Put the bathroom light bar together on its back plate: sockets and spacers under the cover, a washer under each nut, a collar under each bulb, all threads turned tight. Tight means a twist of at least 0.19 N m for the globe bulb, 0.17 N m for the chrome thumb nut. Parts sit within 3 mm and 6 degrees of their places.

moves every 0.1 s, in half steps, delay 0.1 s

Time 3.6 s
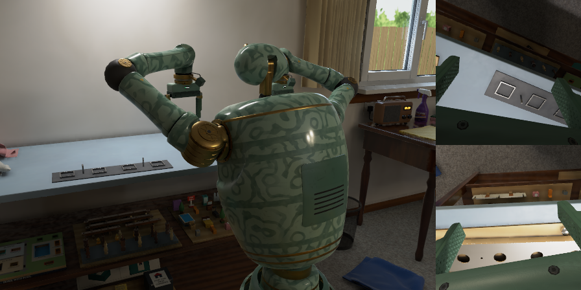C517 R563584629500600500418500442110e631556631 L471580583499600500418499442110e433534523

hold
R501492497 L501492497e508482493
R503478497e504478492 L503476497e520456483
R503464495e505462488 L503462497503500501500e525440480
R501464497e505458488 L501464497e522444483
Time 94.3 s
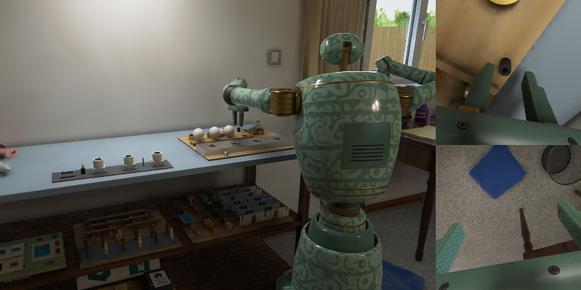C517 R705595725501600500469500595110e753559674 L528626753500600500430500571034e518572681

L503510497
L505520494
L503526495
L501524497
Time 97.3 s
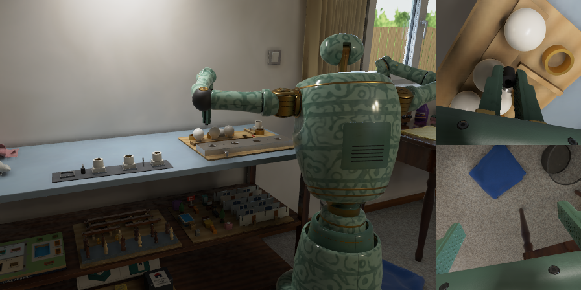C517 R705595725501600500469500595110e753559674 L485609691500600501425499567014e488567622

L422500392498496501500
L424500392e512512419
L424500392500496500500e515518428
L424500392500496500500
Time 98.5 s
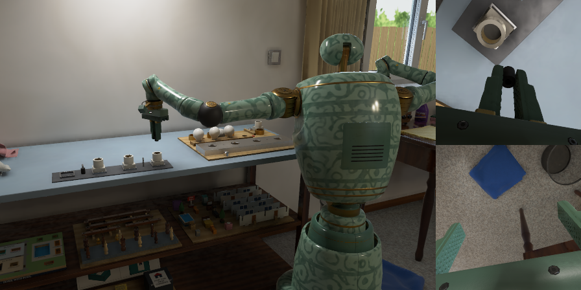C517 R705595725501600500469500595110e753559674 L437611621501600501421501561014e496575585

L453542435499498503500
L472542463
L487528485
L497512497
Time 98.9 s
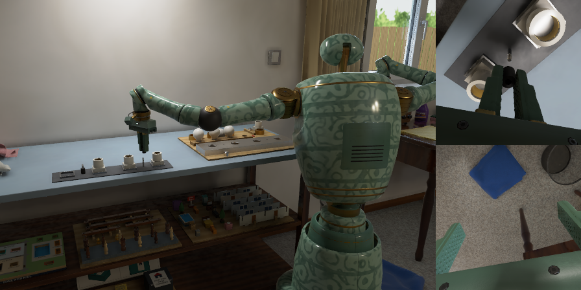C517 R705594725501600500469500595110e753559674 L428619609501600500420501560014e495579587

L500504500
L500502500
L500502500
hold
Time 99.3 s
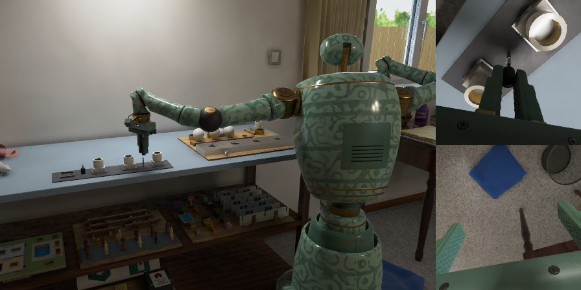C517 R705595725501600500469500595110e753559674 L428621609500600500420500560014e495580587

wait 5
L500500500
hold
hold
hold
L499500498
L498502494
L498504494
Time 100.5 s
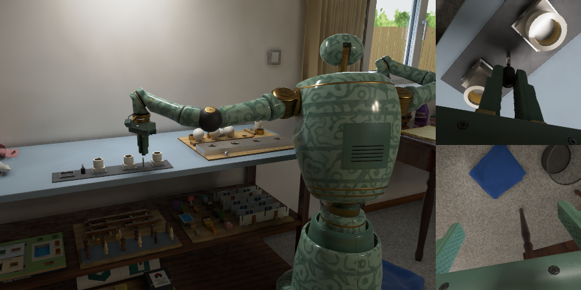C517 R705595725501600500469500595110e753559674 L428621609500600500420500560014e495580587

L498506494
L499508496
L499510498
L499512498
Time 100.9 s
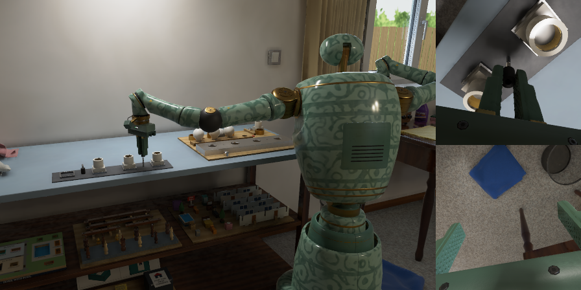C517 R705595725501600500469500595110e753559674 L427622608500600500420500560014e495580587

L499512498
L500510500
L500510500
L500510500
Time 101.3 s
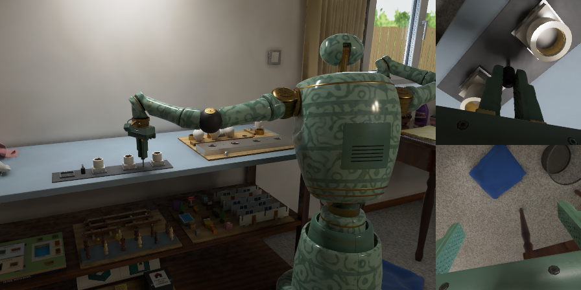C517 R705595725501600500469500595110e753559674 L427625608500600500420500560014e495581587

L499508498
L499506498
hold
L502500499
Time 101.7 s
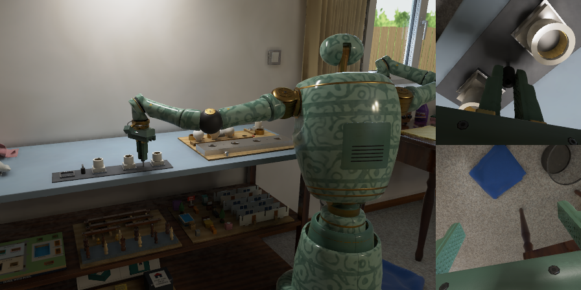C517 R705595725501600500469500595110e753559674 L427627608500600500420500560014e496582587

hold
L502500499
L502500499499500498500
L500500500
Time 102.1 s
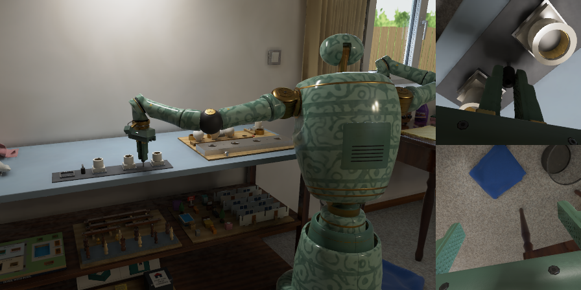C517 R705595725501600500469500595110e753559674 L427627608500600500420500560014e496582586

hold
hold
L499500498
hold
L500502500
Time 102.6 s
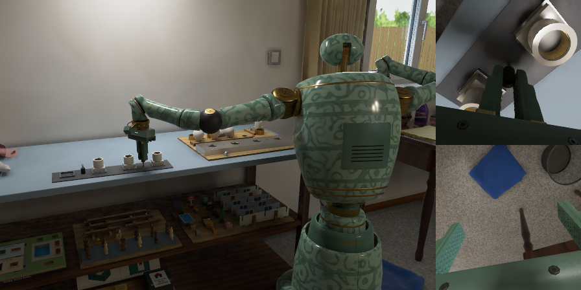C517 R705595725501600500469500595110e753559674 L427627608501600500420501560014e495582587

L500506500
L500510500e503514503
L502512499e502510499
L500512500e502504499
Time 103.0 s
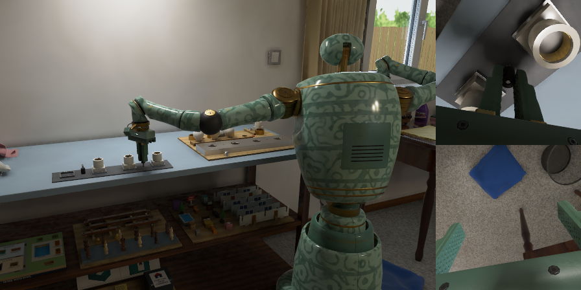C517 R705595725501600500469500595110e753559674 L427629608501600500420501560014e496583587

L499510498e504504499
L499510498
L501510497
L500508500
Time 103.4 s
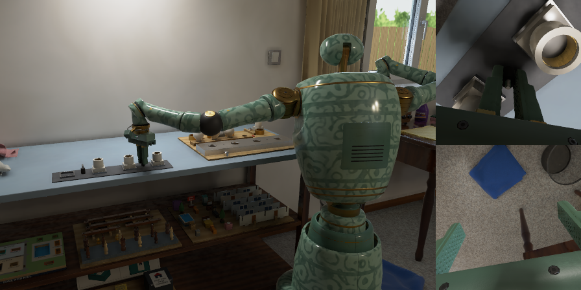C517 R705595725501600500469500595110e753559674 L427631608501600500420501560014e496584587

L500504500
hold
hold
L500500500500500500513
hold
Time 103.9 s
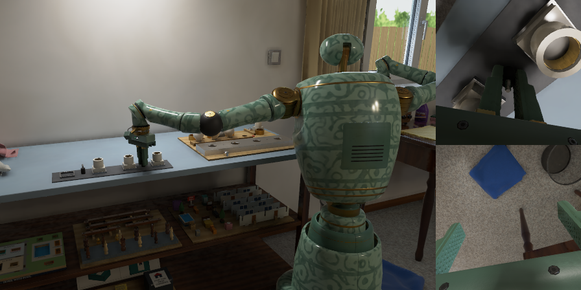C517 R705595725501600500469500595110e753559674 L427633608501600500420501560014e496584587

hold
hold
L501498497
hold
hold
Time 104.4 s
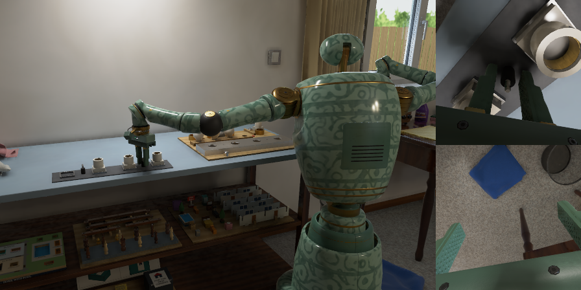C517 R705595725501600500469500595110e753559674 L427633608501600500420501560027e496584587

L500500500
hold
L500498500
L500486500
L500468500
L503438503
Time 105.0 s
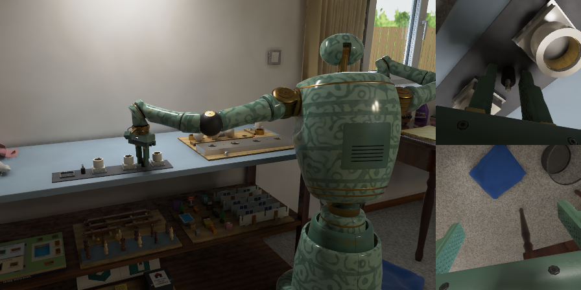C517 R705595725501600500469500595110e753559674 L427632608501600500420501560027e496584587

L509408508
L522404523500502500500e495474497
L536418543498504501529
L556450566498504501500
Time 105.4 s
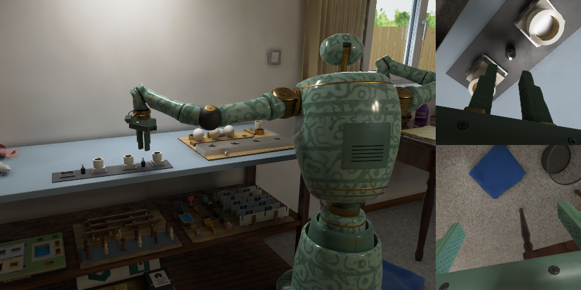C517 R705595725501600500469500595110e753559674 L429617609501600500420501560027e495578587

L572480584499506498500
L582496594501506497500
L585500597501506497500e501494497
L585500599501506497500e495492510
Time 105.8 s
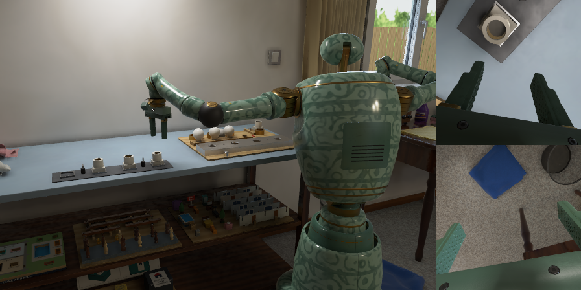C517 R705595725501600500469500595110e753559674 L443608627500600499423500563056e496574583

L583500600501506497500e488486523
L585500597501506497500e485488532
L585500597501506497500
L583500598501506497500
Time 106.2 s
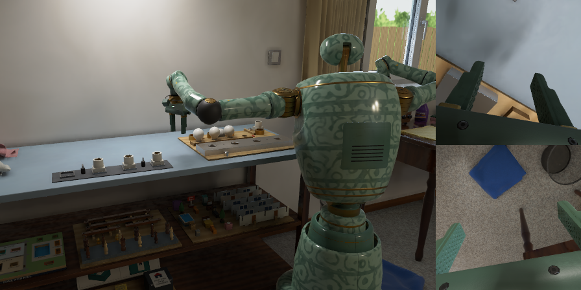C517 R705595725501600500469500595110e753559674 L461608648500600499426500567056e494572587

L585500599501506497500
L585500599502506499500
L585498599500506500500
L585498599499506498500
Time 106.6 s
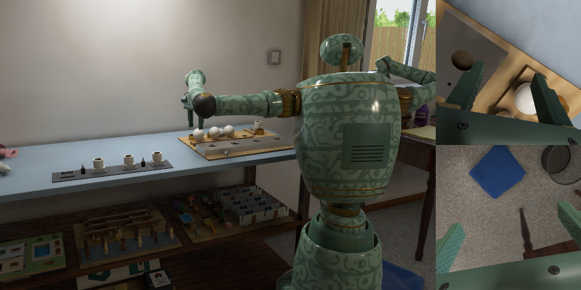C517 R705594725501600500469500595110e753559674 L476608666500600499428500570056e490569600

L585500597501506497500
L582500596502504499500
L580498596502504499500e502490602
L580498596502506499500e512484605
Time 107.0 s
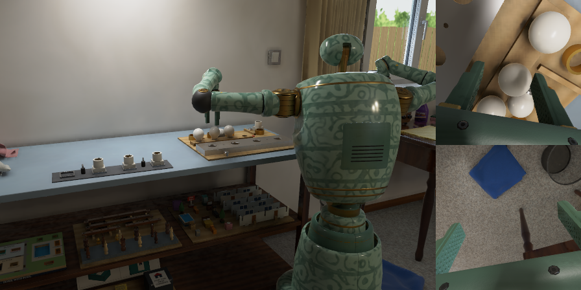C517 R705595725501600500469500595110e753559674 L496608690500600499431500573056e488568620

L582498596502506499500
L582500596500506500500
L581500598500506500500
L583498598502506499500
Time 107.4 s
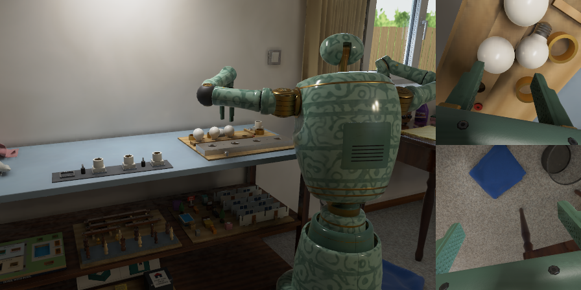C517 R705595725501600500469500595110e753559674 L514608711500600499435501576056e492565644

L582498596502506499500
L580498596503506501500
L581500598503506501500
L580500596502506499500
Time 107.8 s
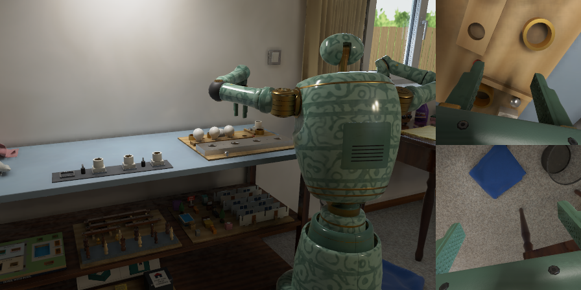C517 R705595725501600500469500595110e753559674 L532608733500600499438501578056e504564667

L580500596502506499500
L575508592
L568520584
L546534559
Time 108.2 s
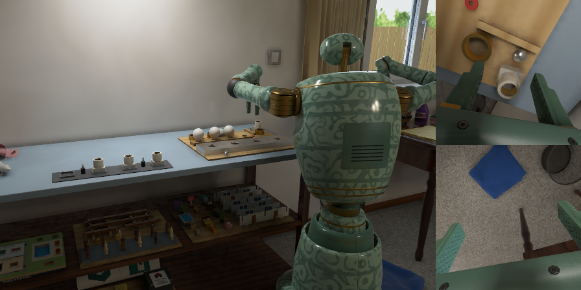C517 R705595725501600500469500595110e753559674 L549609753500600499441501581056e526564686

L522546531
L504536511
L499518503
hold
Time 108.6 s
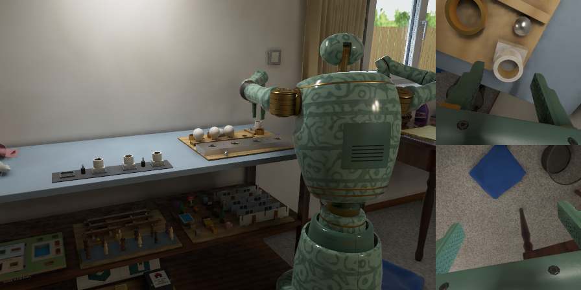C517 R705595725501600500469500595110e753559674 L556618761500600499441501581056e538568692

hold
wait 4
L499498498
hold
hold
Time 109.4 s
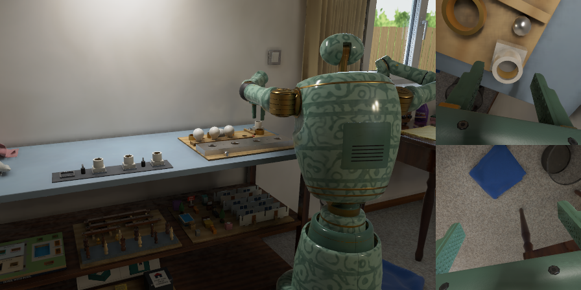C517 R705595725501600500469500595110e753559674 L555618761500600500441500581056e537569692

L499512498
L499526498
L499538498
L499538498
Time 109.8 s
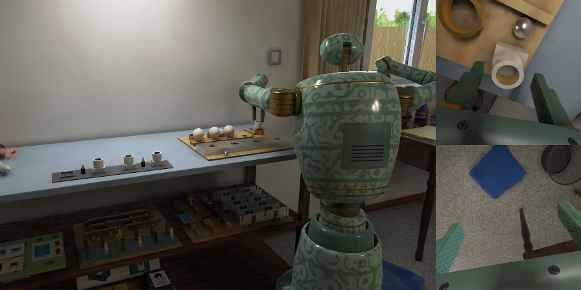C517 R705595725501600500469500595110e753559674 L555622761499600500441500581056e537570692

L499526498
L499512498
hold
hold
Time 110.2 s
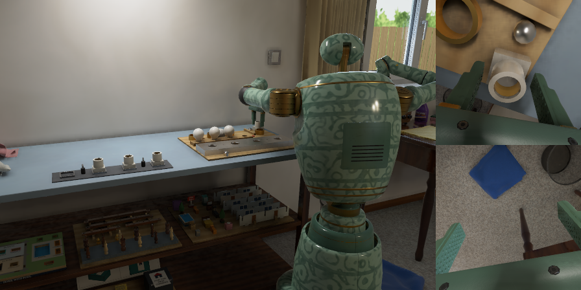C517 R705595725501600500469500595110e753559674 L555627761500600500441500581056e537573691

L500498500500500500460
L500498500500500500460
L500498500502500499460
L499498498502500499490
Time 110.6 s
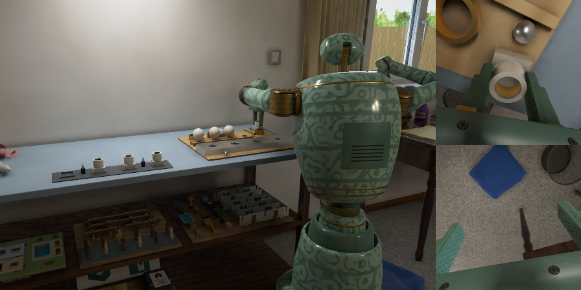C517 R705595725501600500469500595110e753559674 L555627761500600500441500581037e537573691

L499498498500500500490
L502498499500500500490
L502498499
hold
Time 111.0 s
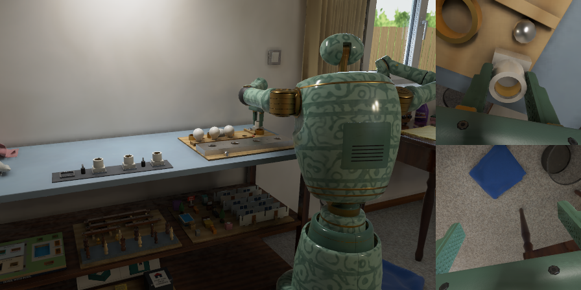C517 R705595725501600500469500595110e753559674 L556627761500600500441500581037e536574691

hold
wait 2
L499488498
L499476498
L499458498
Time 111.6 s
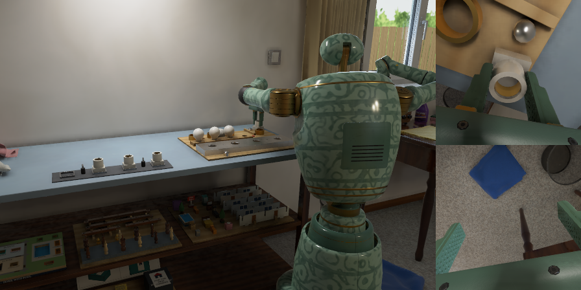C517 R705595725501600500469500595110e753559674 L555626761500600500441500581037e536573691

L502446499
L499450498
L499464498
L499482498
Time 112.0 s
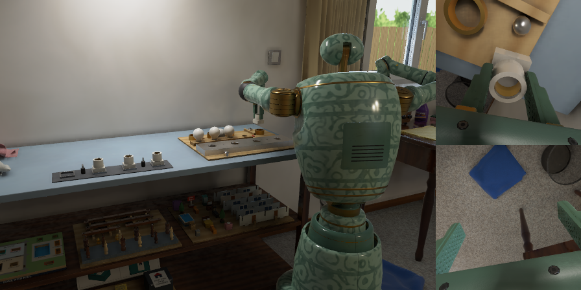C517 R705595725501600500469500595110e753559674 L555617761500600501441499581037e536568691

L502492499
hold
hold
B500501500
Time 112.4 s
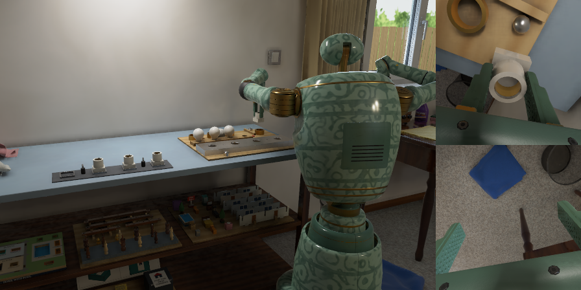C517 R705595725501600500469500595110e753559674 L556615761500600500441500581037e537567691

B500507505
B501518513
B501531522
B501543530
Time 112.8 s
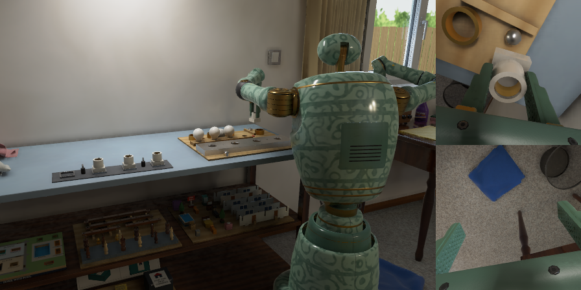C517 R698595726500600500467500594110e749559676 L547614759499600500439499579037e532567690

B501553537
B502559541
B502562543
B501563544
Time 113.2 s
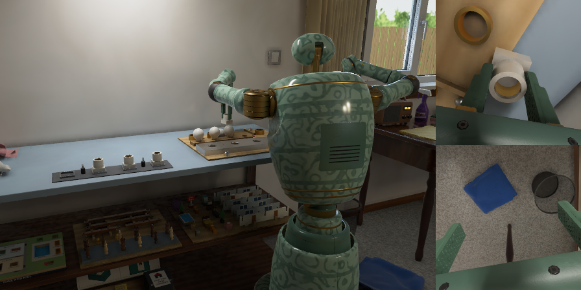C517 R665595729500600500458500591110e718559685 L512615747500600500432500573037e501567676

B501561543
L499496496500502500500 B501555539
B501547533
L504498501 B501536526
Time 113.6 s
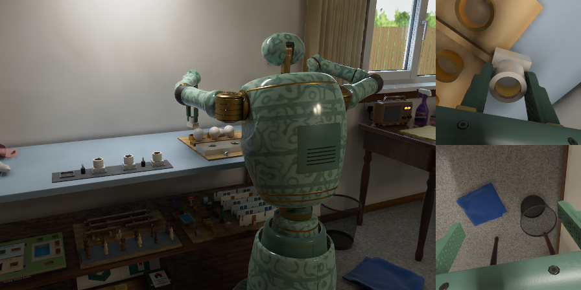C517 R622594729501600500447500585110e681559692 L467615727500600500423500564037e467567655

B501525518
B500512508
hold
hold
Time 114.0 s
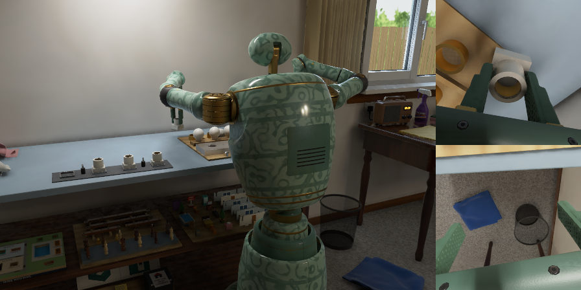C517 R603594726501600500442501582110e664559693 L449615716500600500420500560037e453567644

hold
hold
hold
hold
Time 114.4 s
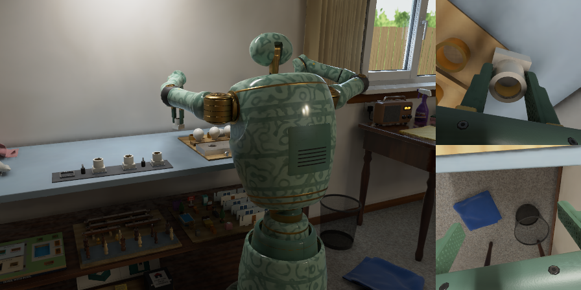C517 R604595727501600500442500582110e665559693 L450615717500600500420500560037e453567645

L497484490
L487472479500498500500
L468464451500494500500
L450466421500490500500
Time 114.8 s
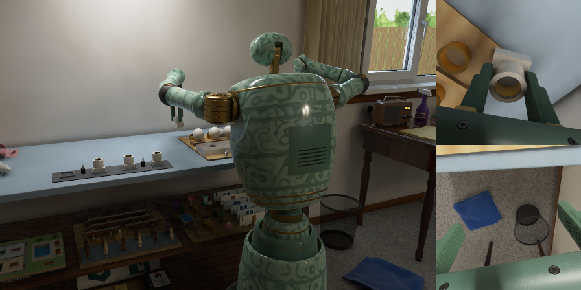C517 R604595727501600500442500582110e665559693 L448611714500600500419500559037e451566643

L436474401499482498500
L431486394499476498500
L428492390497474499500
L430496390497472499500
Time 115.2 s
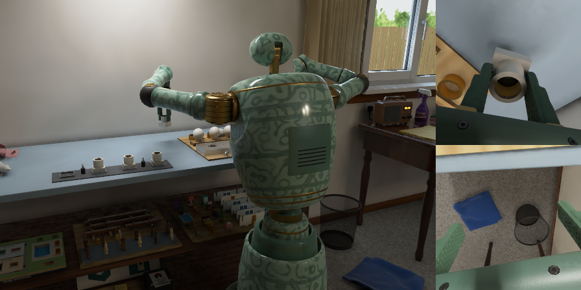C517 R604595727501600500442500582110e665559693 L436607696500600501413499549037e435564624

L430498390498472501500
L428498389498472501500
L428498389499472498500
L429498392499472498500
